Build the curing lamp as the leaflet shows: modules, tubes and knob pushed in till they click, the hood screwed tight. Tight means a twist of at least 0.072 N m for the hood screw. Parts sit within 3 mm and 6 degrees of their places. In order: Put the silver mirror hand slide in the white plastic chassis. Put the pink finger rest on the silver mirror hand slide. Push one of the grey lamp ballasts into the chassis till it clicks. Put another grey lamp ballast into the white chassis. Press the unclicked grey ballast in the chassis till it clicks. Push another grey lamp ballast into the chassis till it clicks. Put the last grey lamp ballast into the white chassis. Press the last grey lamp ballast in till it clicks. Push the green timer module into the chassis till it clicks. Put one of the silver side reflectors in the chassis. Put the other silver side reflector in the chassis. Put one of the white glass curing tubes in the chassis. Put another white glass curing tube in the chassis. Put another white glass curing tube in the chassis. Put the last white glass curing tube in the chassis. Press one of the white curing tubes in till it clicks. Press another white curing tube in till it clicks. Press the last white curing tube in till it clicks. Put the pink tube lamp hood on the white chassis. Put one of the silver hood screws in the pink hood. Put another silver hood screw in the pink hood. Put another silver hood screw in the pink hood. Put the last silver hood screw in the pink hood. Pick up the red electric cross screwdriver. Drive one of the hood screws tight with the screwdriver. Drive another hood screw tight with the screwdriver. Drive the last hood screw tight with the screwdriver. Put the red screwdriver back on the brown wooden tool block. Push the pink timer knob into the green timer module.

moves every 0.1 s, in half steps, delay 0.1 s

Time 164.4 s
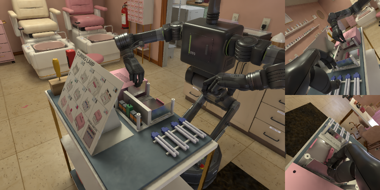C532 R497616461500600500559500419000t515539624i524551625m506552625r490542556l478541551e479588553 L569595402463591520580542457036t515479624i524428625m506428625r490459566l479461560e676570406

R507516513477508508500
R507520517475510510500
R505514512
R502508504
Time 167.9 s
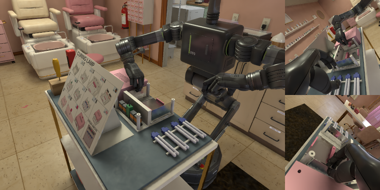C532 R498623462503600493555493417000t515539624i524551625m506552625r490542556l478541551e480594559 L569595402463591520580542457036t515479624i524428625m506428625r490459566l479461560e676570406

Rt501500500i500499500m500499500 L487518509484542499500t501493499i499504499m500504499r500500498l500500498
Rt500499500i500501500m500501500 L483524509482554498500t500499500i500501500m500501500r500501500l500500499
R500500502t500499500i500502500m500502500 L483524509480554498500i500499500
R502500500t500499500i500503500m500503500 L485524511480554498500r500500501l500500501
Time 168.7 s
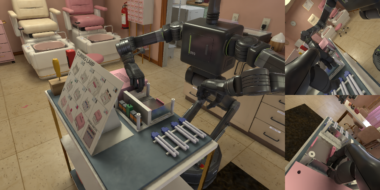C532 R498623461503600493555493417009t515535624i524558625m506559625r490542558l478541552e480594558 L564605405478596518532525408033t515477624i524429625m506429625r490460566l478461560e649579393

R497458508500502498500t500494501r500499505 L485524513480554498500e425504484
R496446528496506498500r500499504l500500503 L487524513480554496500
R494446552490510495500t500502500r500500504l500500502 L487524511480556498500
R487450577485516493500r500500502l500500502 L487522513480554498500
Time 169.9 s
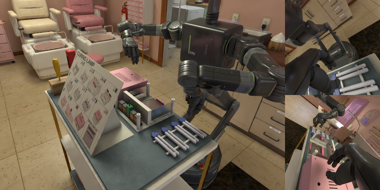C532 R491599499508594466527465410015t515532625i524561626m506561625r490540566l479540559e494580610 L556621410489599495429489431033t515477624i524429625m506429625r490460566l478461560e616574391

R494476552490512495500
R498488526
R499496508
hold
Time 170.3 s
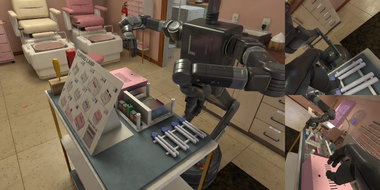C532 R490595510508591459518458411015t515532625i524561626m506561625r490540566l479540559e506569622 L555623410489599492420486441033t515477624i524429625m506429625r490460566l478461560e613571391

hold
R502498500
hold
hold
R506498499 L504498500
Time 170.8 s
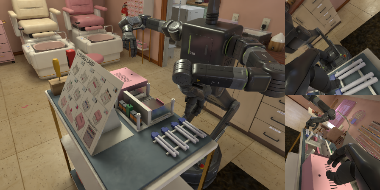C532 R490595510508591459518458411015t515532625i524561626m506561625r490540566l479540559e506569622 L555623410489599492420487441033t515477624i524429625m506429625r490460566l478461560e613571391

hold
R504498498
hold
hold
L509518489e510496499
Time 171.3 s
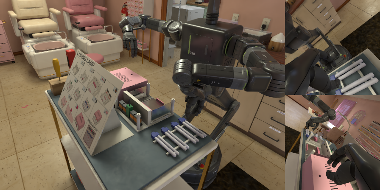C532 R490595510508591459518458411015t515532625i524561626m506561625r490540566l479540559e506569622 L556623410489599492420487441033t515477624i524429625m506429625r490460566l478461560e613571391

L518538477e518496498
L520552472e520504498
L518554475
L511550485
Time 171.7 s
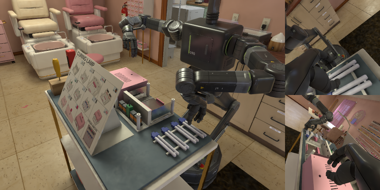C532 R490595510508591459518458411015t515532625i524561626m506561625r490540566l479540559e506569622 L559632406489599492420487441033t515477624i524429625m506429625r490460566l478461560e616572390

L506540495
L502520500
L502506500
hold
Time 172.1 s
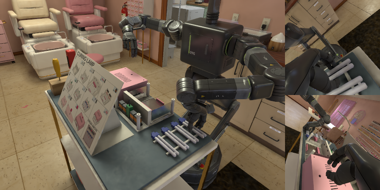C532 R490595510508591459518458411015t515532625i524561626m506561625r490540566l479540559e506569622 L559638405489599492420487441033t515477624i524429625m506429625r490460566l478461560e617575390

hold
Lt500495500i500505500m500506500
Li500510500m500510500
Lt500495500i500505500m500505500
Lt500501500i500502500m500500499
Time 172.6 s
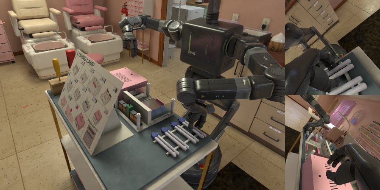C532 R490595510508591459518458411015t515532625i524561626m506561625r490540566l479540559e506569622 L559638405489599492420487441024t515474625i524435626m506435626r490460566l478461560e617575390

Lt501492498i499502499m500502498r500500499l501500499
Lt501485496i499506498m500507497r500500497l501500497
Lt502480494i499508497m499509497
Lm499509497r500500497l501500497
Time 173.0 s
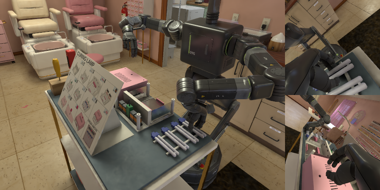C532 R490595510508591459518458411015t515532625i524561626m506561625r490540566l479540559e506569622 L559638405489599492420487441022t515472624i524436625m507435625r490460564l479461558e617575390

Li499508498r500500497
Lr500500497l500500498
Lr500500497l500500498
hold
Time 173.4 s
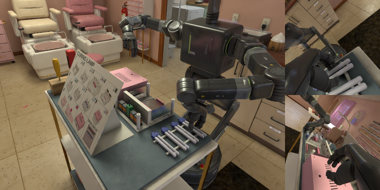C532 R490595510508591459518458411015t515532625i524561626m506561625r490540566l479540559e506569622 L559638405489599492420487441021t515472624i524436625m506436625r490460560l479461554e617575390

L498482504498496500500t501483495r500499497l500499498
L495454508498492500500
L485426517500478500500
L470410528500458500500r500499498l500499499e488462501
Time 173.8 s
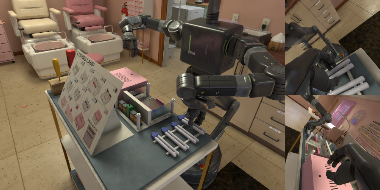C532 R490595510508591459518458411015t515532625i524561626m506561625r490540566l479540559e506569622 L558632406490599491423486438021t515472624i524436625m506436625r490459558l479460553e617574390

L459406539498446498500
L456410542498442498500
L454428544498440498500r499499499l500499499
L454456542498438498500
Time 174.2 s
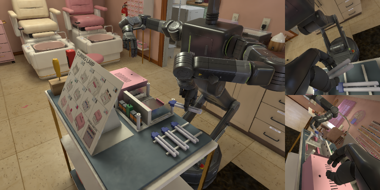C532 R490595510508591459518458411015t515532625i524561626m506561625r490540566l479540559e506569622 L549612415496599486456486411021t515472624i524436625m506436625r490458556l478459551e612565391

L454480544498436498500e486486505
L454492544498436498500e486486505
L454500544498436498500e486488505
L454506544500436500500e490494503
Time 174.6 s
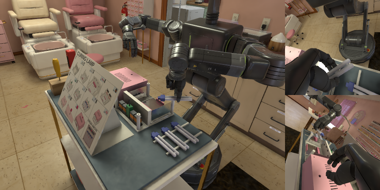C532 R490595510508591459518458411015t515532625i524561626m506561625r490540566l479540559e506569622 L540609423504599485494485401021t515472624i524436625m506436625r489458556l478458551e609563392

L452512544498436500500
L454520542498436500500
L456532540498438500500
L457544536498438500500
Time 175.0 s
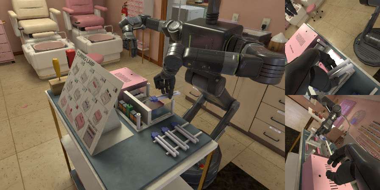C532 R490595510508591459518458411015t515532625i524561626m506561625r490540566l479540559e506569622 L531613432512598487538483409021t515472624i524436625m506436625r489458556l478458551e605562393

L470552524498452500500e484504505
L487554507500474500500e498508500
L501542494500490502500e502512498
L505522492e506512497
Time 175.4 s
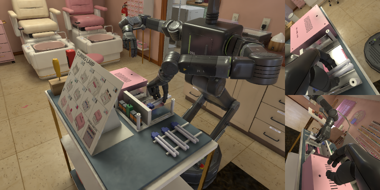C532 R490595510508591459518458411015t515532625i524561626m506561625r490540566l479540559e506569622 L525623436516598491561482423021t515472624i524436625m506436625r489458556l478458551e602563394

hold
hold
hold
hold
L502500498496502500500
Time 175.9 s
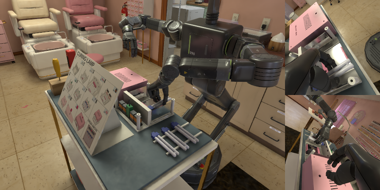C532 R490595510508591459518458411015t515532625i524561626m506561625r490540566l479540559e506569622 L525625435516598490562483423021t515472624i524436625m506436625r489458556l478458551e603564394

L502502496492502497500
L500502496
L500500496
L500498496
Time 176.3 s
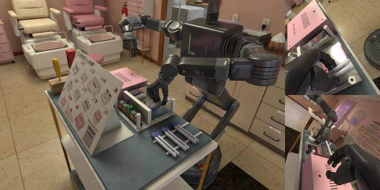C532 R490595510508591459518458411015t515532625i524561626m506561625r490540566l479540559e506569622 L525625435517598487561479424021t515472624i524436625m506436625r489458556l478458551e602563394

L498498496
L496498496
L496498496
L495498494
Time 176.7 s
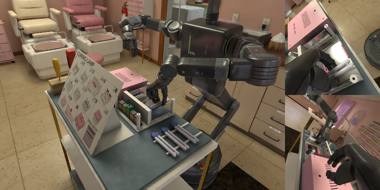C532 R490595510508591459518458411015t515532625i524561626m506561625r490540566l479540559e506569622 L524625434517598487561479424021t515472624i524436625m506436625r489458556l478458551e601564394

L495498494
L495498494
L495498494
L496498496
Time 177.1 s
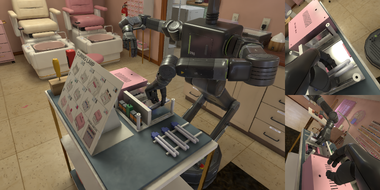C532 R490595510508591459518458411015t515532625i524561626m506561625r490540566l479540559e506569622 L523625433517598487561479424021t515472624i524436625m506436625r489458556l478458551e600564395

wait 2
Lt500487496i499506498m500506498r500499500
Lt500495499i500502499m500502499r500499500
Lt500501500i500499500m500499500r500501500
Lt500501500i500498500r500501500
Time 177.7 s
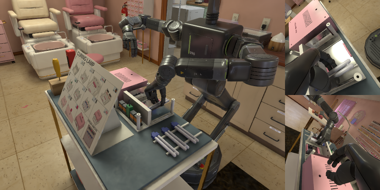C532 R490595510508591459518458411015t515532625i524561626m506561625r490540566l479540559e506569622 L523625433517598487561479423023t515473624i524436625m506436625r490457556l478458551e600564395

Lt500501500i500498500m500498500
Lt500502500i500498500m500498500
Lt500501500i500497500m500497500r500500503l500500502
Lt500501500r500501503l501502505
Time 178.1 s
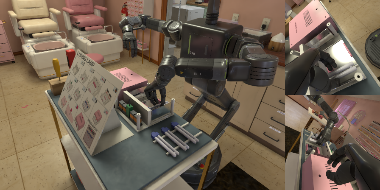C532 R490595510508591459518458411015t515532625i524561626m506561625r490540566l479540559e506569622 L522625433517598487561479424028t515475624i524433625m506433625r490458557l478458551e600564395

Lm500498500r500501507l501503504
Ll501502504
L502498500r500500504l500500503
L500498502r500500502l500500503
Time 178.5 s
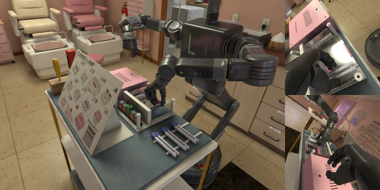C532 R490595510508591459518458411015t515532625i524561626m506561625r490540566l479540559e506569622 L522625433517598487561479424030t515475624i524431625m506431625r490459563l478461556e600564395

L500496502r500500502
L500484502
L502466500500498500500r500500501l501500501
L506448495500488502500
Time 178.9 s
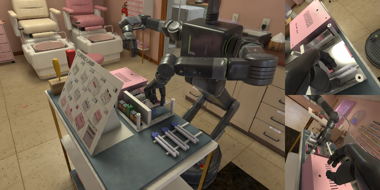C532 R490595510508591459518458411015t515532625i524561626m506561625r490540566l479540559e506569622 L522622433517598487561479424030t515476624i524431625m506431625r490459565l478461559e599563395

L515442483500476502500e533462495
L529452464500460502500
L543470447498446502500
L547484440498440504500
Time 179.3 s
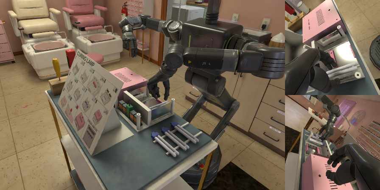C532 R490595510508591459518458411015t515532625i524561626m506561625r490540566l479540559e506569622 L527613427518598491579480443030t515476624i524431625m506431625r490459566l479461559e610557393

L547488440498440504500
L547492440500440504500
L547494440498440504500
L547498440498440502500e566492502
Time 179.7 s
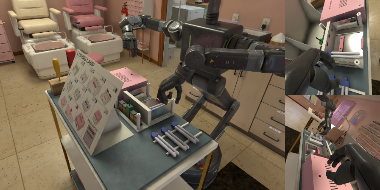C532 R490595510508591459518458411015t515532625i524561626m506561625r490540566l479540559e506569622 L535612416518598497595482476030t515476624i524431625m506431625r490459566l479461559e622556391

L547500440498440502500
L545510440498440504500
L545522440498440502500
L545536442498440502500
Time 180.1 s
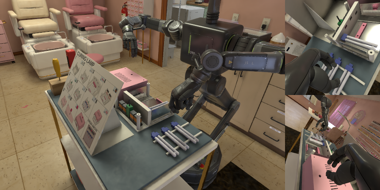C532 R490595510508591459518458411015t515532625i524561626m506561625r490540566l479540559e506569622 L544613404516599503597484519030t515476624i524431625m506431625r490459566l479461559e636556392

L545542446498444502500
L540542451498452502500
L529532462498462502500
L516518479500478502500
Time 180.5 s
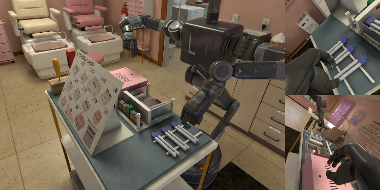C532 R490595510508591459518458411015t515532625i524561626m506561625r490540566l479540559e506569622 L553621393512599508583486554030t515476624i524431625m506431625r490459566l479461559e645561392

hold
hold
L500498500
hold
L496508506t500502500i500498500m500498500
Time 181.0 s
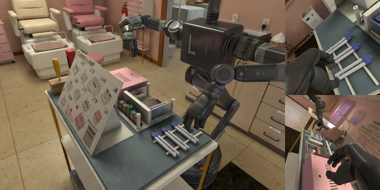C532 R490595510508591459518458411015t515532625i524561626m506561625r490540566l479540559e506569622 L554623391511599508580486559030t515476624i524431625m506431625r490459566l479461559e647562393

L489526517e482496494
L482544527
L480552528
L484554523
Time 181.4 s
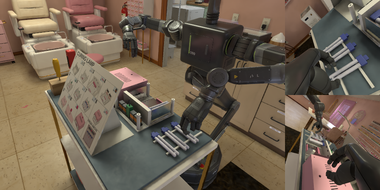C532 R490595510508591459518458411015t515532625i524561626m506561625r490540566l479540559e506569622 L551629395511599508580486559034t515477624i524429625m506429625r490459566l479461559e643562392

L493546511
L500532502
L502514500
hold
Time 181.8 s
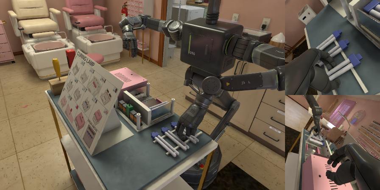C532 R490595510508591459518458411015t515532625i524561626m506561625r490540566l479540559e506569622 L550638397511599508580486559034t515477624i524429625m506429625r490459566l479461559e639565391

hold
L500498500
hold
L498498500
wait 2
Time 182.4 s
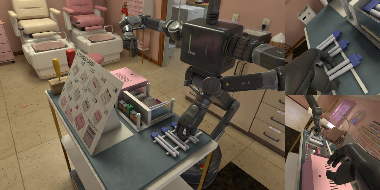C532 R490595510508591459518458411015t515532625i524561626m506561625r490540566l479540559e506569622 L549638397511599508580486559034t515477624i524429625m506429625r490459566l479461559e639565391

hold
Lt500494500i500504500m500505500
Lt500489500i500510500m500510500
Lt500497500i500501500m500501500
Lt501492498i499503499m500503499r500500498l500500498
Lt501484495i499505498m500505497r500500497
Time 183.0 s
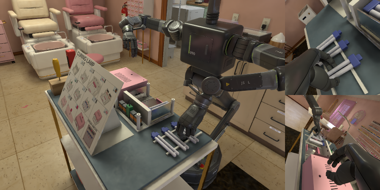C532 R490595510508591459518458411015t515532625i524561626m506561625r490540566l479540559e506569622 L549638397511599508580486559024t515473625i524434625m506434626r490459566l479461559e638565391

Lt502483495i499508498m500508497r500500497l501500497
Lt501484495i499509498m499509497r500500497
Lr500500497l501499498
Lr500500497l500500498
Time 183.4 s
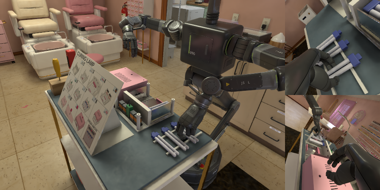C532 R490595510508591459518458411015t515532625i524561626m506561625r490540566l479540559e506569622 L549638397511599508580486559022t515470624i524434625m506434625r490459562l479461556e638565391

Lr500500497l500500498
L500484502500498500500
L498456504500496500500r500499497l500499498
L491428513500490500500e492468501
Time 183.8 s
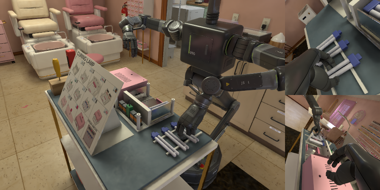C532 R490595510508591459518458411015t515532625i524561626m506561625r490540566l479540559e506569622 L549637397511599509580486559022t515470624i524434625m506434625r490460559l479461554e639565391

L484410527500480498500
L473406540500470498500r500499499l500499499
L465410553500462498500
L458430565500454496500
